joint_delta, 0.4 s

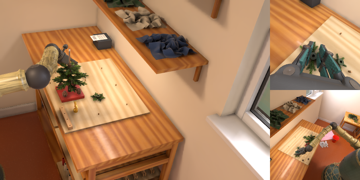R joints 104 2 73 94 -121 -49 -108, 754 362 879, 54 45 -71, 64 -77 0, 21. Torso joints 514. Camera 700 -1456 2084, 21 77 -61, 98 -18 12

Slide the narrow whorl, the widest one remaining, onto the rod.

R562547538544581475456479 T501
